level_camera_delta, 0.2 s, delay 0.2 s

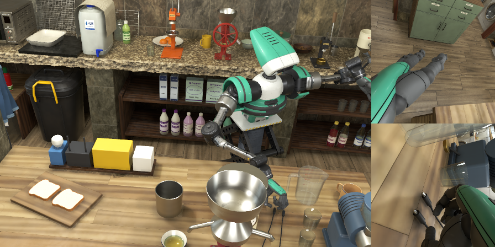R 423 1183 1178, -16 85 -51, 95 -1 -31, 11, tips 18 29 106, 18 65 108, 7 44 74, -10 40 66, -21 39 60. L 940 875 1614, -20 59 -79, -94 -34 -1, 48, tips 69 -87 87, 34 -144 97, 5 -157 98, -23 -148 94, -49 -123 83. Base. Camera 1209, 2 54 84, 100 -3 0

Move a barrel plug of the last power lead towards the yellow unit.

R503522500500499500501t500500500i500500500m500500500r500500500l500500500 L500500500500500500500i500498497l500499499 B500500500
